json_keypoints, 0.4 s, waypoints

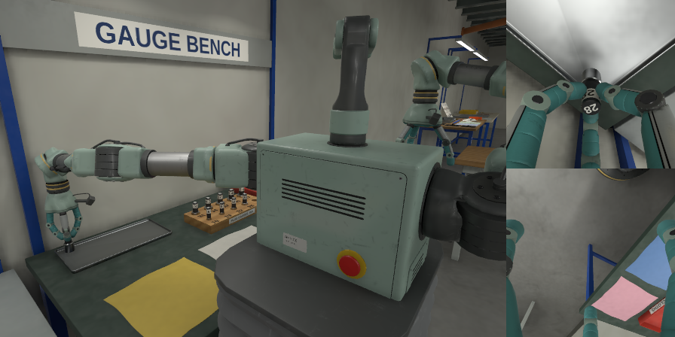R 453 -21 1181, 0 0 -100, 0 100 0, 142, tips 0 -82 147, 71 41 147, -71 41 147. L -217 799 920, 0 0 -100, -27 -96 0, 13, tips 0 15 146, 12 -6 147, -13 -7 147. Base. Camera -481 -213 1372, 73 63 -26, 65 -76 0
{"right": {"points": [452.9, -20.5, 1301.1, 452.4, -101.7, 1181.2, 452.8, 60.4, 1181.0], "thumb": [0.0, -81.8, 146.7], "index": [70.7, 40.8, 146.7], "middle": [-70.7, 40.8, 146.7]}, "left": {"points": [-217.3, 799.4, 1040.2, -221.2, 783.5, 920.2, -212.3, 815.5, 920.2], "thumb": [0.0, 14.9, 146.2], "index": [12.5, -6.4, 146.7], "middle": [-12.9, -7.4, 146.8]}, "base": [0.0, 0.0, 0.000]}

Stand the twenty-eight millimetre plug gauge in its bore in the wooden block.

{"right": {"points": [452.9, -20.7, 1301.2, 452.3, -102.0, 1181.4, 452.7, 60.1, 1181.0]}, "left": {"points": [-217.5, 798.6, 1093.8, -219.5, 789.0, 973.8, -214.2, 808.3, 973.8], "thumb": [0.0, -1.3, 138.2], "index": [-8.2, 4.4, 132.9], "middle": [9.8, 5.5, 132.5]}, "base": [0.0, -0.1, 0.000]}
